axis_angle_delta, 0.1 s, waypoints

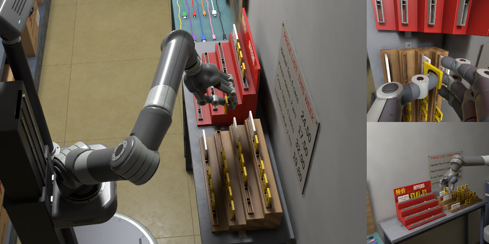R 534 135 194, 48 -3 -88, 88 -4 48, 0, tips 0 5 166, 30 31 178, 0 27 181, -30 31 178. Camera 291 -1091 1448, 7 68 -73, 99 -12 -2

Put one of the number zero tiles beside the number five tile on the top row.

position: 1.5 2.3 0.9; rotation: 0.22 0.97 0.14 2.7; thumb: 0.0 0.1 -0.1; index: 0.0 0.0 0.0; middle: 0.0 -0.4 -0.1
